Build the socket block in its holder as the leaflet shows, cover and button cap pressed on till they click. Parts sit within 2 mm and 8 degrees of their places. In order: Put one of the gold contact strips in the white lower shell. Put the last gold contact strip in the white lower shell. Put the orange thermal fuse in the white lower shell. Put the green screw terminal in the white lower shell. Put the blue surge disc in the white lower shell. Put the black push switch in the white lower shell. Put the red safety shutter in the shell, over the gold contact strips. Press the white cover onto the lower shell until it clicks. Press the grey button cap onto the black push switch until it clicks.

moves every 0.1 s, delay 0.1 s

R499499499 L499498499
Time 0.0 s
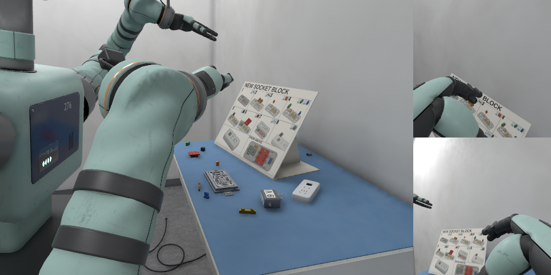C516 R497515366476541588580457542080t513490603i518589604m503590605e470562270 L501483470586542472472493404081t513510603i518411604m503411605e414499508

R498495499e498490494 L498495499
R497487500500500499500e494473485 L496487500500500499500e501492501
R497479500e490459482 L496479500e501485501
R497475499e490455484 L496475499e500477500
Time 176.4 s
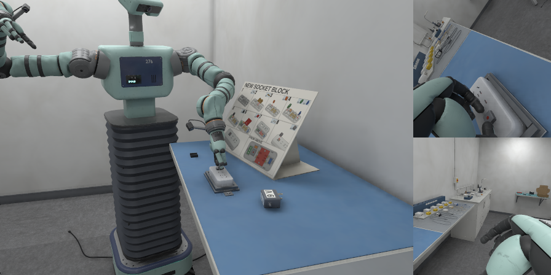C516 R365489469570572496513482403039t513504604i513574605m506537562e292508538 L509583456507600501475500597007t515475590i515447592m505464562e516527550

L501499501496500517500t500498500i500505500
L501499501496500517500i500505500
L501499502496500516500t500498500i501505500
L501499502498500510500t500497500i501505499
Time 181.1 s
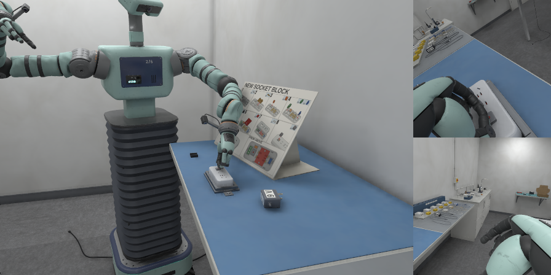C516 R365489469570572496513482403039t513504604i513574605m506537562e292508537 L509583456473596493475500597000t515467589i517457589m506463555e520531555

L511494504m500500505
Lt500503500
hold
hold
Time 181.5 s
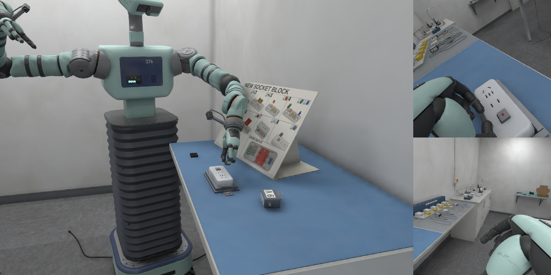C516 R365489470570572496513482403039t513504604i513574605m506537562e292508538 L513580457473596493475500597006t514474590i515447591m506463562e522530557

hold
hold
hold
L500500502
hold
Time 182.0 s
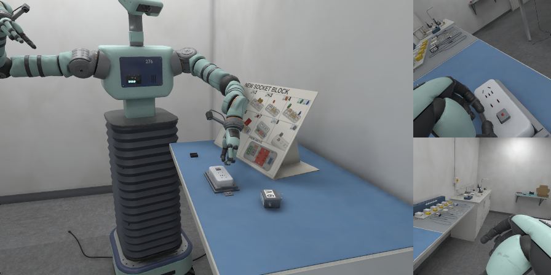C516 R365489469570572496513482403039t513504604i513574605m506537562e292508538 L513580457473596493475500597007t515475590i515447591m506464563e522530557

hold
hold
L500499501e501495498
Le504486497
Le505480495
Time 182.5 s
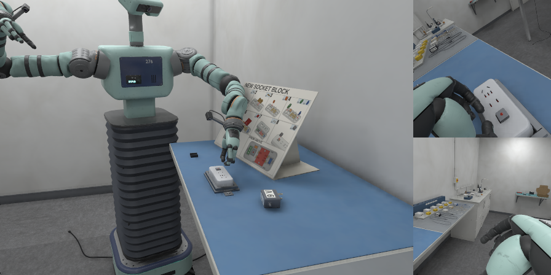C516 R365489469570572496513482403039t513504604i513574605m506537562e292508538 L513581457473596493475500597007t515475590i515447591m506464563e522529557

Le503478495
Le501478494
Le499479493
Le497480493
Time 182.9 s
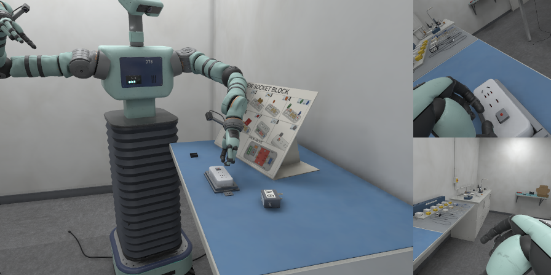C516 R365489469570572496513482403039t513504604i513574605m506537562e292508537 L513581457473596493475500597007t515475590i515447591m506464563e524520554

Le496484494
hold
hold
hold
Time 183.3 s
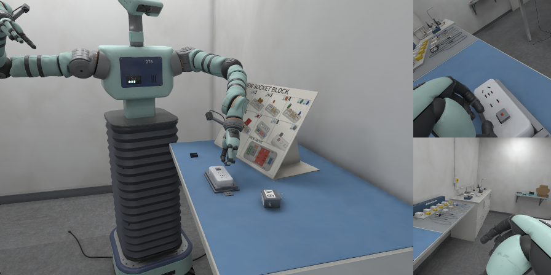C516 R365489469570572496513482403039t513504604i513574605m506537562e292508538 L513581457473596493475500597007t515475590i515447591m506464563e523513552

L499486503t499504500i499496500
L495474504t499509501i499491500
L483467507t499512501i499488500
L471464509t499509501
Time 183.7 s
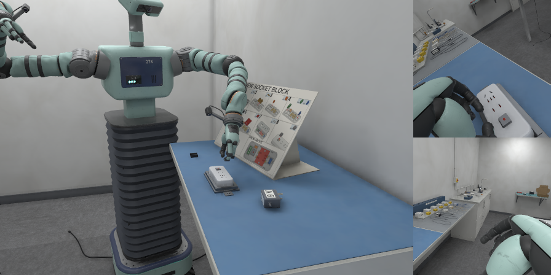C516 R365489469570572496513482403039t513504604i513574605m506537562e292508538 L512575458473596493475500597012t514478590i514443592m506464563e525509553

L466465511t499505500e499464501
L464468511e495466499
L469474509
L477480507
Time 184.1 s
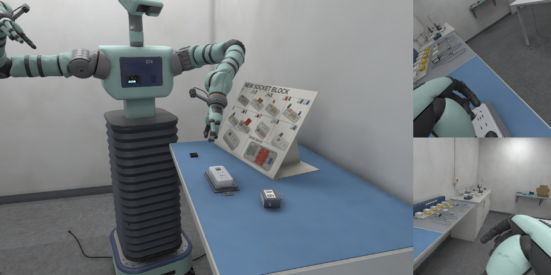C516 R365489469570572496513482403039t513504604i513574605m506537562e292508538 L498561461473596493475501597025t513487591i514434592m506464563e525493554

L488488505
hold
hold
hold
